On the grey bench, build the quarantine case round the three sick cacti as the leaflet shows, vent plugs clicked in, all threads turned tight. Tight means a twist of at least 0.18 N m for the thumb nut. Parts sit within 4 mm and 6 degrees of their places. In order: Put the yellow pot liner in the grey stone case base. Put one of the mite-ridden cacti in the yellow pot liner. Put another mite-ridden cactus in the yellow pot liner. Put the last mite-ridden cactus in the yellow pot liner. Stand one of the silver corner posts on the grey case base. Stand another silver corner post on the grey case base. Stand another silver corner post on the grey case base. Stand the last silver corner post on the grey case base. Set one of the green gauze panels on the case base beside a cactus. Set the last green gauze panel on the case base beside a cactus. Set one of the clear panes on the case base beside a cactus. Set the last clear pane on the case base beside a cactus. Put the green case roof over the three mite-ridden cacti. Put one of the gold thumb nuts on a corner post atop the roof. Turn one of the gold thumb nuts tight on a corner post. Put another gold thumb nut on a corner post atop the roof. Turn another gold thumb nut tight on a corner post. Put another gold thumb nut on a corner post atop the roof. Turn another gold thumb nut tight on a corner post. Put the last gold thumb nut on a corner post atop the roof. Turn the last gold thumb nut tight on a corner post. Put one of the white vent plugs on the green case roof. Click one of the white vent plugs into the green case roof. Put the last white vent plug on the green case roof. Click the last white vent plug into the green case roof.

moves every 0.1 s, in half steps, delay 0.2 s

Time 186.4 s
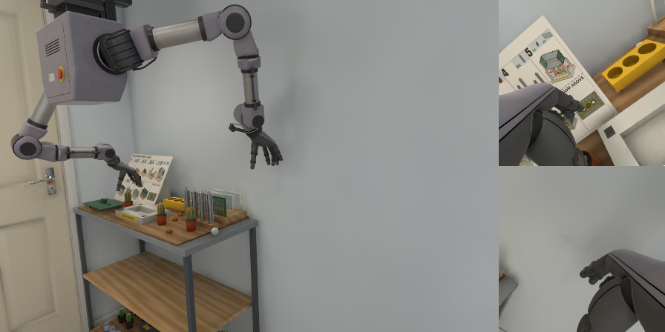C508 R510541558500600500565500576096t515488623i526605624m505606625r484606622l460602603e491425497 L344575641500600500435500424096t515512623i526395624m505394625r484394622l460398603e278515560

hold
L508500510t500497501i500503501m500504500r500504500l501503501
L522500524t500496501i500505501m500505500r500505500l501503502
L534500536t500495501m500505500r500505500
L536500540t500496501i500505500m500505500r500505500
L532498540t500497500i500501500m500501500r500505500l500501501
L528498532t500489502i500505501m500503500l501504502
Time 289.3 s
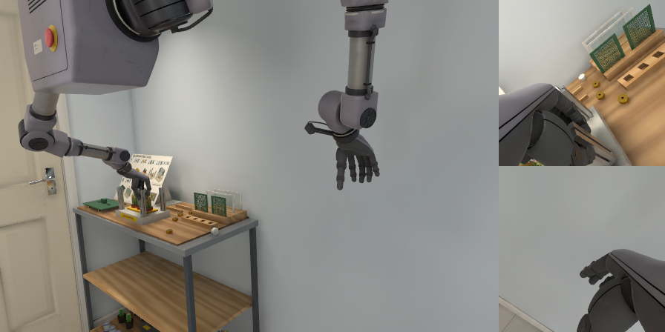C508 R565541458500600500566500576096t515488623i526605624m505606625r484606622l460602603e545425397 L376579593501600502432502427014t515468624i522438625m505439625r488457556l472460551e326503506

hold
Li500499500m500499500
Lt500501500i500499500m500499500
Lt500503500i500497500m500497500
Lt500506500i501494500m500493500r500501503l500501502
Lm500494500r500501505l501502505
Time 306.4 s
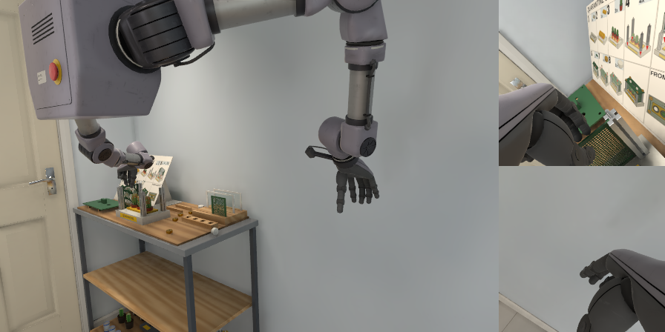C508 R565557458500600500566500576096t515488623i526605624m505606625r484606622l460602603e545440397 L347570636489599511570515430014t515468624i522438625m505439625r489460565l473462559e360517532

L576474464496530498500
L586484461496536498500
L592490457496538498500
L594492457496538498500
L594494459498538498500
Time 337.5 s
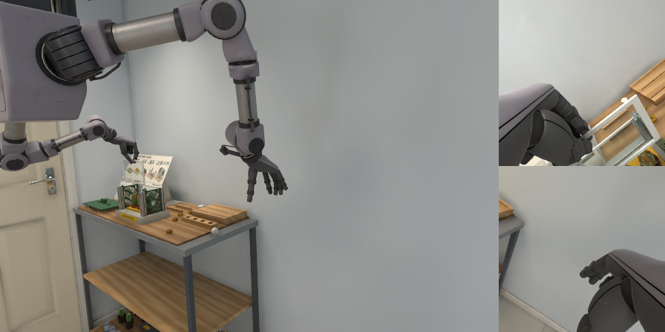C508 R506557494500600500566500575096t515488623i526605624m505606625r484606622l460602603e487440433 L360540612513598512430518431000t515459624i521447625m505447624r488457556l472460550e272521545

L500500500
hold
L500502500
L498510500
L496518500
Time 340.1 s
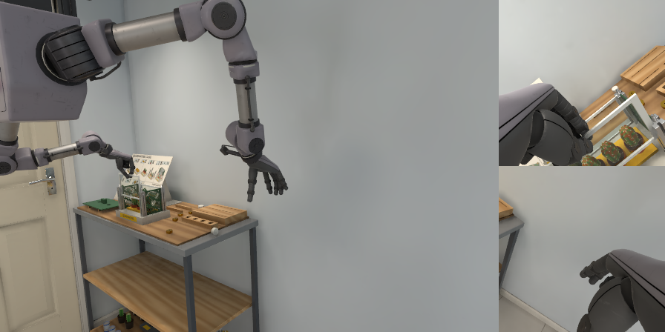C508 R507557494500600500566500575096t515488623i526605624m505606625r484606622l460602603e487440433 L357558609514598512430518431000t515459624i521447625m505448624r488457556l472460550e271525534

L502550500
L500538500
L498530500
L500524500t503477490i499515493m500509495
L500514500t501492497i500505498m500503498
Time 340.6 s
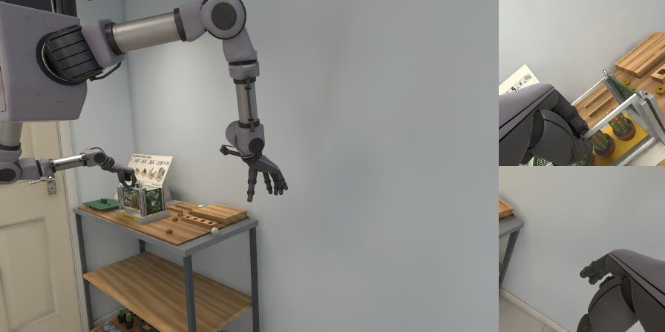C508 R507557494500600500566500575096t515488623i526605624m505606625r484606622l460602603e487440433 L357572609513598512430518431000t515459624i521447625m505448624r488457556l472460550e280532526

L500504500t500501500i500499500m500499500
hold
Lt500501500i500499500
Lm500499500
Lt500502500i500497500m500497500
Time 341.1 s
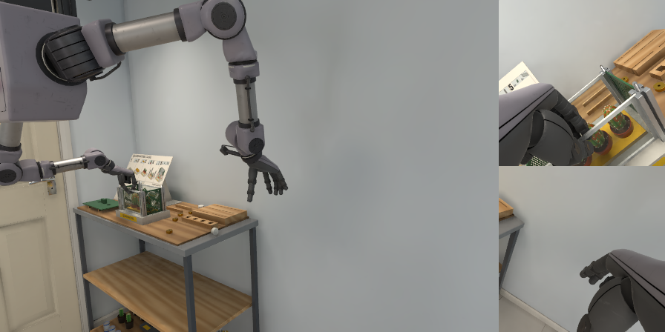C508 R507557494500600500566500575096t515488623i526605624m505606625r484606622l460602603e487440433 L357574609513598512430518431001t515461624i521445626m505446625r488457556l472460550e281533525

Lt500506500i501493500m500493500r500501503l500501503
Lt500507500r500501505l500501504
Lt500505500r500501505l500501505
Li500499500r500501506l500501505
Lr500501505l500501504
L500496500r500501504l500501504
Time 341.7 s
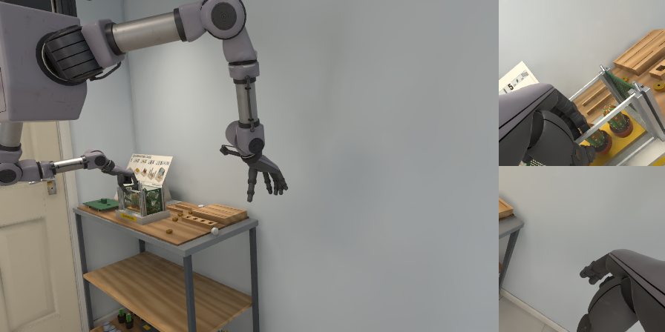C508 R507557494500600500566500575096t515488623i526605624m505606625r484606622l460602603e487440433 L357574609513598512430518431015t515468624i522438626m505439625r488458561l473461555e281533525

L500472500
L500446502498500500500t500502501i500498500m500497501
L500436502494498506500t500506501i501494500m500494501
L502438502490498510500t500506500m500493500
L504452502488496512500
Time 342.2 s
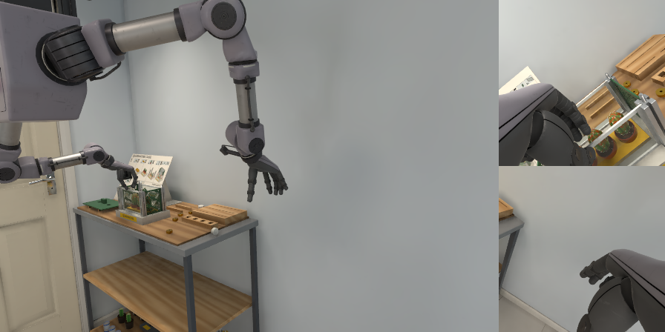C508 R507557494500600500566500575096t515488623i526605624m505606625r484606622l460602603e487440433 L357567609512599511430517430017t515469624i522437626m505437625r489460565l473462559e279531527

L502468504488496512500i500498500
L502484500492498508500
hold
hold
hold
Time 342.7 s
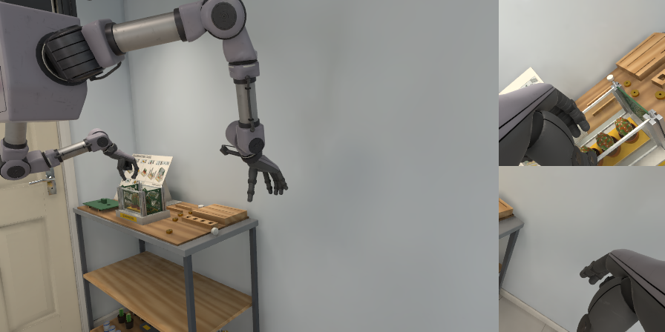C508 R507557494500600500566500575096t515488623i526605624m505606625r484606622l460602603e487440433 L357557609504600503431505428028t515474624i522432626m505431625r489460565l473462559e281530536

hold
B503509500
B507524500
B510538500
B510541500
B509535500
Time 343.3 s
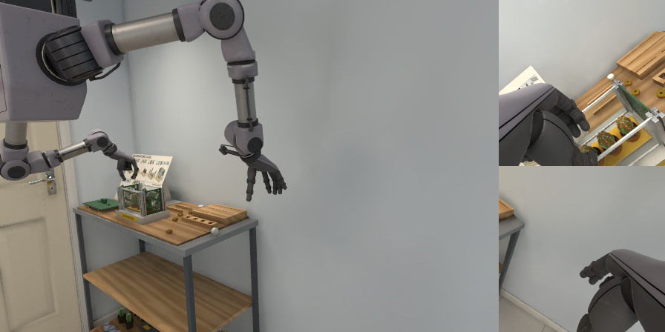C508 R505556497500600500566500575096t515488623i526605624m505606625r484606622l460602603e485440437 L355558612504600503431505428028t515474624i522432626m505431625r489460565l473462559e279530540

L502502498 B505520500
hold
hold
hold
hold
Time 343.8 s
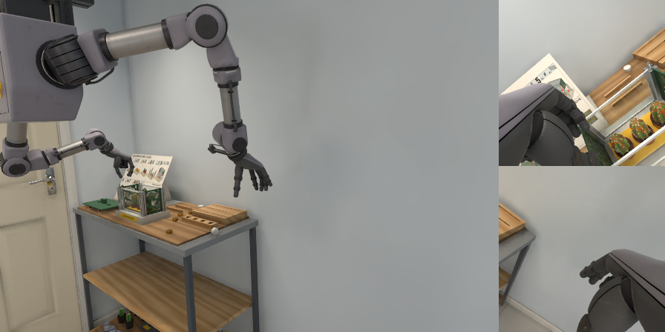C508 R496557511500600500566500575096t515488623i526605624m505606625r484606622l460602603e476440450 L346557626503600503431505428028t515474624i522432626m505431625r489460565l473462559e270530552

hold
hold
L480510518
L458522536
L438532550
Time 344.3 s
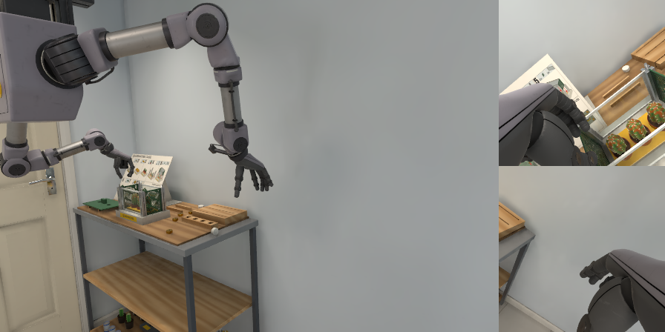C508 R496557510500600500566500575096t515488623i526605624m505606625r484606622l460602603e476440449 L346558625503600503431505428028t515474624i522432626m505431625r489460565l473462559e271530551

L434536554
L432536556
L428538558
L430538558
L430538558
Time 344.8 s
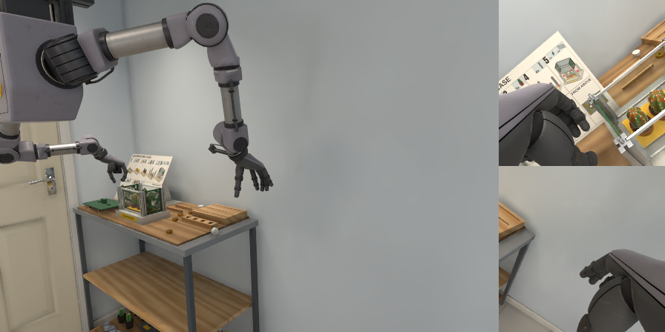C508 R496557510500600500566500575096t515488623i526605624m505606625r484606622l460602603e476440449 L331566638503600503431504428028t515474624i522432626m505431625r489460565l473462559e255516561

L432536558
L428538560
L430538558
L430538558
L432536558
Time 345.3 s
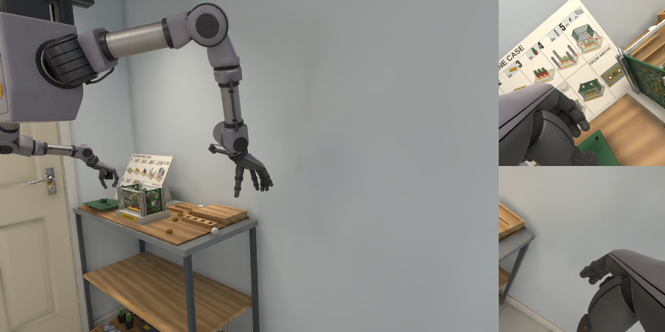C508 R496557510500600500566500575096t515488623i526605624m505606625r484606622l460602603e476440449 L313576653504600503431505428028t515474624i522432626m505431625r489460565l473462559e252509567

L438534552
L448530542
L458524534
L476512520
hold
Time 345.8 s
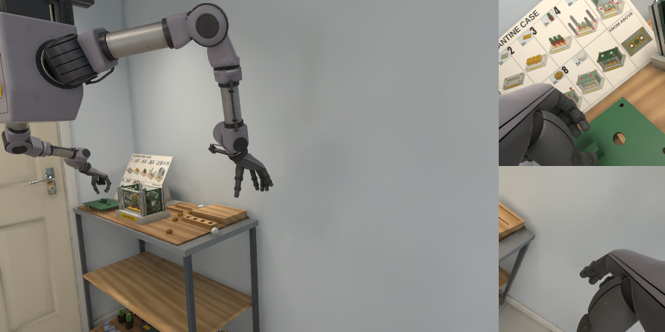C508 R496557510500600500566500575096t515488623i526605624m505606625r484606622l460602603e476440449 L296585667504600503431505428028t515474624i522432626m505431625r489460565l473462559e260510575

hold
hold
L508518508
L514538516
L516544514
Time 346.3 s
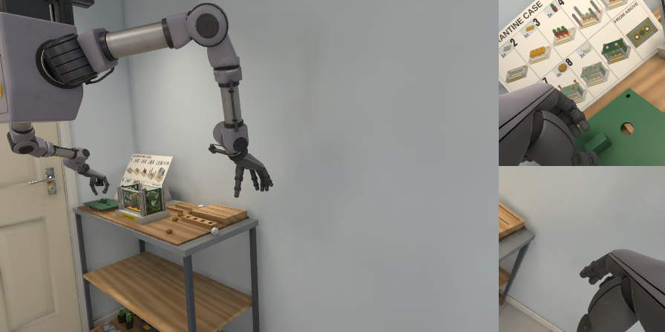C508 R496557510500600500566500575096t515488623i526605624m505606625r484606622l460602603e476440449 L293587670503600503431505428028t515474624i522432626m505431625r489460565l473462559e263510577

L508538506
L502536502
L502534500
L502520500
hold
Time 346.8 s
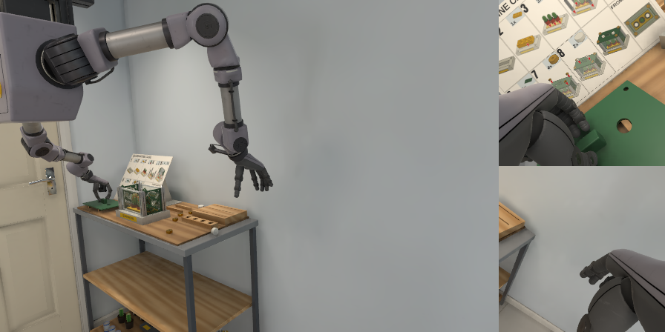C508 R496557510500600500566500575096t515488623i526605624m505606625r484606622l460602603e476440449 L295597672503600503431505428028t515474624i522432626m505431625r489460565l473462559e276514582

hold
Lt500499500i500502500m500501500
Lt500495500i499506500m500504500
hold
Li499506500m500504500
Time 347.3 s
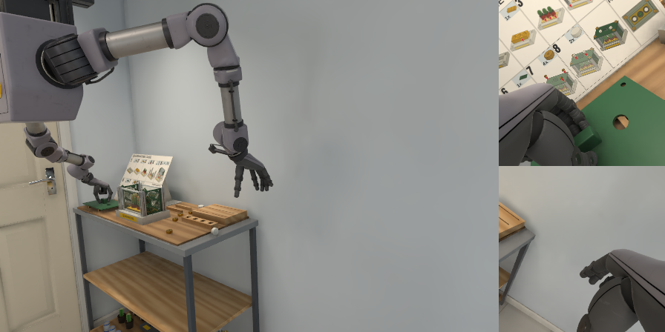C508 R496557510500600500566500575096t515488623i526605624m505606625r484606622l460602603e476440449 L295599672503600503431505428028t515474624i522432626m505432625r489460565l473462559e278515583

Lt500496500i499506499m500504500
Li499506499m500504500
Lt500497500i500501499m500504500
Lt500501500m500505500
hold
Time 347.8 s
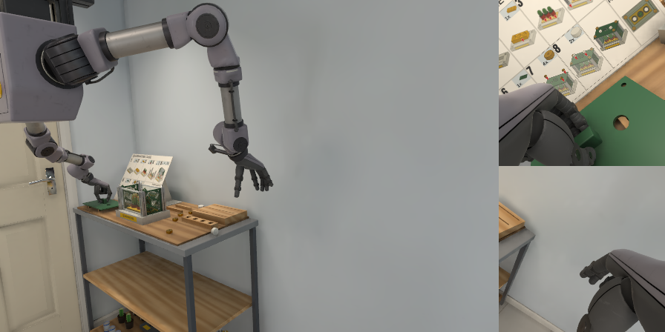C508 R496557510500600500566500575096t515488623i526605624m505606625r484606622l460602603e476440449 L295599672503600503431505428015t515469624i522440625m505438625r489460565l473462559e278515583

Lt501494498i500502499m500502499
Lt502480494i499508498m500506497r500500498l500500498
Lt503469487i499514495m500511493r500500497
L500496500t504467485i499516494m500514492l500500497
L500478502t504469486i499517494r500500497
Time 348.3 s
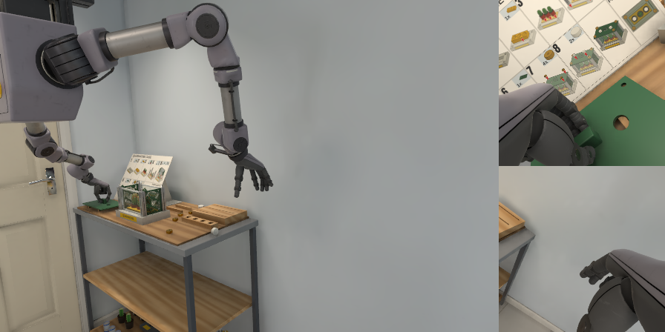C508 R496557510500600500566500575096t515488623i526605624m505606625r484606622l460602603e476440449 L295599672503600503431505428011t515467624i522440625m505441625r489459565l473462559e278515583

L500458502r500500497l500500498
L498452502i499517493l500500498
L500458500m500515493r500499497l500500498
L500472500
Lr500499497l500499498
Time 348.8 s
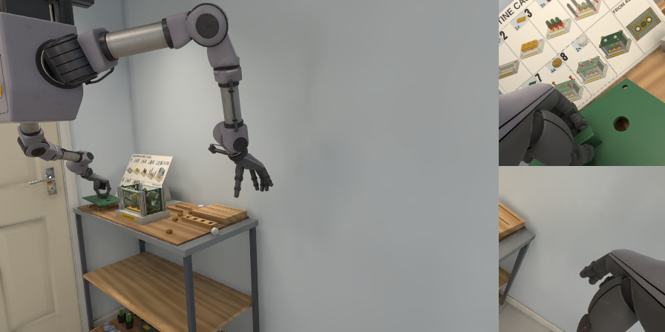C508 R496557510500600500566500575096t515488623i526605624m505606625r484606622l460602603e476440449 L295591672503600503431504428010t515466624i522441625m505441625r489459560l473462555e272514580

L500498500
hold
L502494500r500499499l500499498
L514474490
L530452480
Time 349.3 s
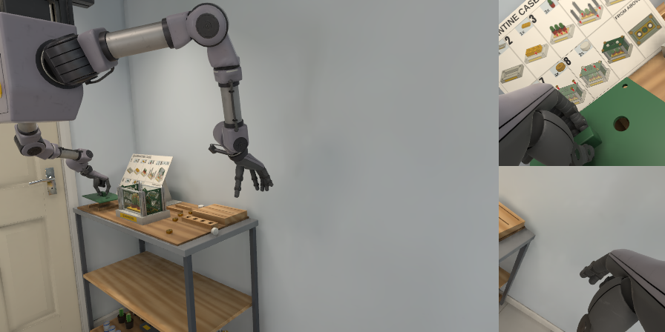C508 R496557510500600500566500575096t515488623i526605624m505606625r484606622l460602603e476440449 L295589672503600503431505428010t514466624i522441625m505441625r488458557l473461553e269513579

L542434470498500500500
L550420464
L552416462
L556418458
L562428456498500500500
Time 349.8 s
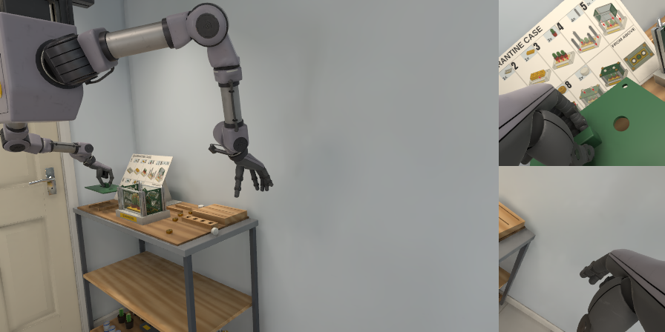C508 R496557510500600500566500575096t515488623i526605624m505606625r484606622l460602603e476440449 L305574665503600503431504428010t514466624i522441625m505441625r488457556l472461551e257507575

L568436450
L574452446
L578466443498500498500
L584480441
L586490439498500500500
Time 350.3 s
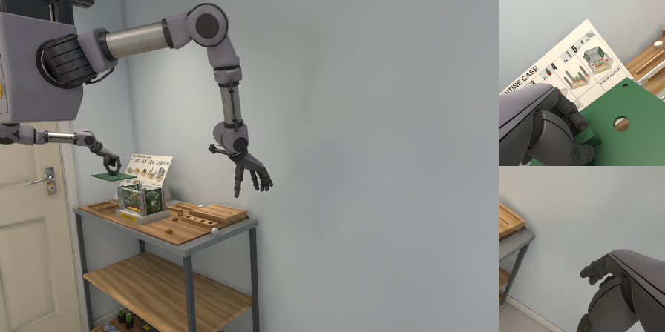C508 R496557510500600500566500575096t515488623i526605624m505606625r484606622l460602603e476440449 L322557652502600502431503428010t514466624i522441625m505441625r488457556l472461551e249499573

L584498439
L586500437498500500500
L588500437
L586502439498500500500
L582508441
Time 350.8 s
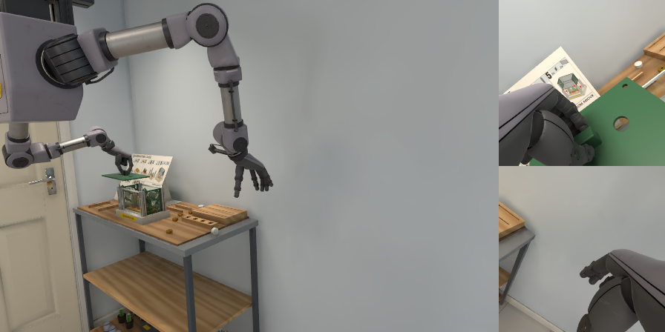C508 R496557510500600500566500575096t515488623i526605624m505606625r484606622l460602603e476440449 L344556635503600501431502427010t514466624i522441625m505441625r488457556l472461551e267523563

L576514444498502500500
L562516454t505470487m500514493l500499499
L546514466498500500500
L524510482
hold
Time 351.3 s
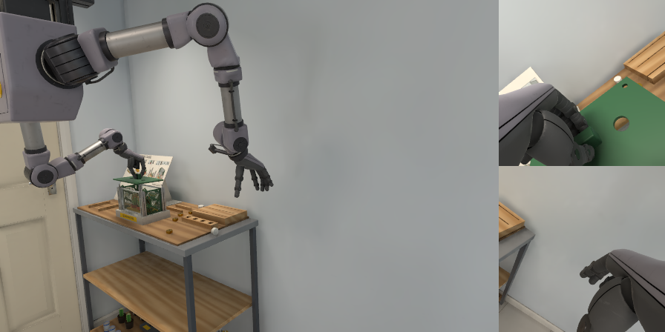C508 R496557510500600500566500575096t515488623i526605624m505606625r484606622l460602603e476440449 L364559621503600500431502428010t515466624i522441625m505441625r488457556l472460551e299540545

L500498502
hold
L500500500
L500506500502498498500
L498512500506498496500
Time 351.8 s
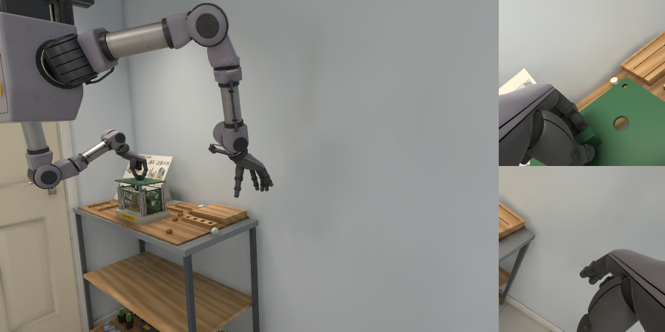C508 R496557510500600500566500575096t515488623i526605624m505606625r484606622l460602603e476440449 L366560620503600499431501427010t515466624i522441625m505441625r488457556l472460550e305541542

L498514498
L498512500
L500508502
L500508500
L500508500
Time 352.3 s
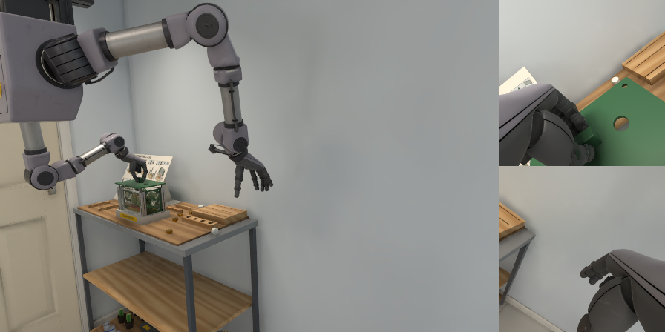C508 R496557510500600500566500575096t515488623i526605624m505606625r484606622l460602603e476440449 L366563620505600502432504427010t515466624i522441625m505441625r488457556l472460550e303542539

L500508500
hold
hold
hold
L500508500
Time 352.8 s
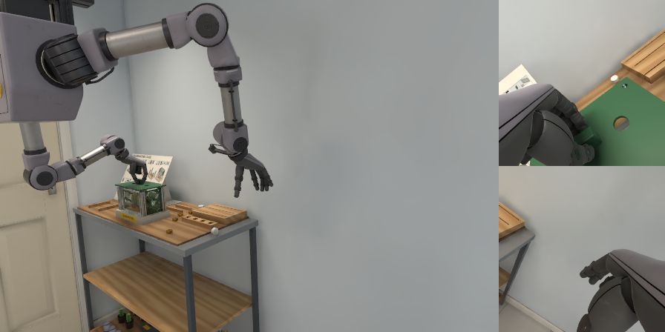C508 R496557510500600500566500575096t515488623i526605624m505606625r484606622l460602603e476440449 L366565620505600502432504427010t515466624i522441625m505441625r488457556l472460550e303542538

L502516500t504478491i499513495m500510495
L500512500t501492498i500504499m500504499
Lt500501500i500499500m500499500
L500502500
Li500499500m500499500
Lt500500499i500499500m500499500
